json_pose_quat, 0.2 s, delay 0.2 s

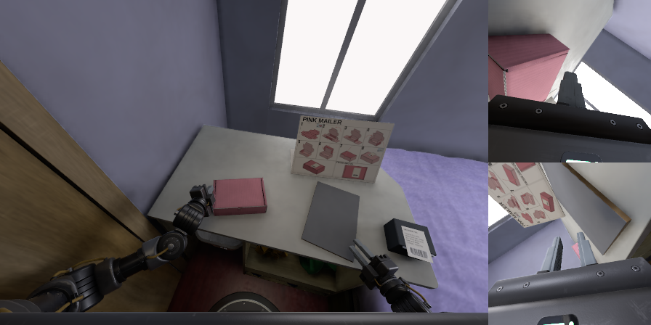R 341 -403 77, 92 24 -31, -36 19 -91, 26. L 550 140 132, 86 -16 -48, 50 23 83, 0. Base. Head 0 49. Camera 128 0 780, 66 0 -75, 0 -100 0
{"right": {"position": [0.341, -0.403, 0.077], "rotation": [0.512, -0.566, 0.578, -0.290], "gripper": 0.026}, "left": {"position": [0.550, 0.140, 0.132], "rotation": [0.438, 0.565, 0.649, 0.261], "gripper": 0.000}, "base": [0.000, 0.000, 0.000], "head": [0.000, 0.851]}

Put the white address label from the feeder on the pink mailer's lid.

{"right": {"position": [0.298, -0.488, 0.078], "rotation": [0.488, -0.530, 0.587, -0.370]}, "left": {"position": [0.565, 0.137, 0.143], "rotation": [0.337, 0.666, 0.622, 0.236]}, "head": [0.003, 0.850]}
